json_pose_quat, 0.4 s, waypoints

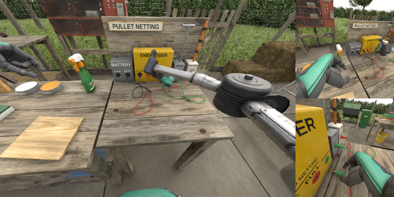R 713 -174 43, 51 -3 -86, -8 -100 -1, 11, tips 15 28 124, 15 65 126, 6 43 74, -10 40 66, -21 39 60. L 510 335 248, -2 -64 -77, -100 4 -1, 11, tips 15 -28 125, 15 -66 125, 6 -43 74, -10 -40 66, -21 -39 60. Base. Head -5 32. Camera 183 -8 419, 71 -7 -70, -9 -100 2
{"right": {"position": [0.713, -0.174, 0.043], "rotation": [0.006, 0.964, -0.041, 0.263], "gripper": 0.011, "thumb": [0.015, 0.028, 0.124], "index": [0.015, 0.065, 0.126], "middle": [0.006, 0.043, 0.074], "ring": [-0.010, 0.040, 0.066], "little": [-0.021, 0.039, 0.060]}, "left": {"position": [0.510, 0.335, 0.248], "rotation": [0.243, 0.650, -0.679, 0.241], "gripper": 0.011, "thumb": [0.015, -0.028, 0.125], "index": [0.015, -0.066, 0.125], "middle": [0.006, -0.043, 0.074], "ring": [-0.010, -0.040, 0.066], "little": [-0.021, -0.039, 0.060]}, "base": [0.000, 0.000, 0.000], "head": [-0.087, 0.560]}

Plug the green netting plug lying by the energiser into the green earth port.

{"right": {"position": [0.719, -0.173, 0.011], "rotation": [0.006, 0.964, -0.039, 0.264], "gripper": 0.012, "middle": [0.006, 0.044, 0.075]}, "left": {"thumb": [0.016, -0.027, 0.125], "index": [0.015, -0.066, 0.126], "ring": [-0.010, -0.041, 0.066]}}
